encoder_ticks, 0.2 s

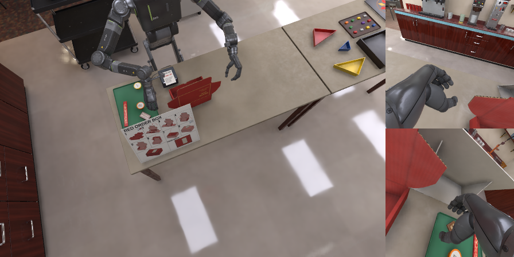R joints 55 49 -61 103 35 -78 64, 528 -257 129, 0 1 -100, 97 -25 0, 61, tips 15 9 125, 21 85 125, 4 85 125, -12 85 121, -28 87 109. L joints 34 39 -21 98 39 -59 70, 598 245 206, 35 -62 -71, -87 -49 0, 28, tips 15 -25 124, 21 -68 125, 4 -68 125, -12 -68 121, -28 -71 109. Torso joints 348. Base. Camera 1213 -251 1309, -33 11 -94, 41 91 -3
2671,2601,1354,3222,2451,1161,2774,61,15,9,125,21,85,125,4,85,125,-12,85,121,-28,87,109,2429,2487,1809,3168,2490,1371,2842,28,15,-25,124,21,-68,125,4,-68,125,-12,-68,121,-28,-71,109,348,0,0,2048

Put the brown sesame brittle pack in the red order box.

2663,2598,1376,3196,2411,1070,2895,61,15,9,125,21,85,125,4,85,125,-12,85,121,-28,88,109,2429,2487,1809,3168,2490,1371,2842,28,15,-25,124,21,-68,125,4,-68,125,-12,-68,121,-28,-70,109,348,0,0,2048
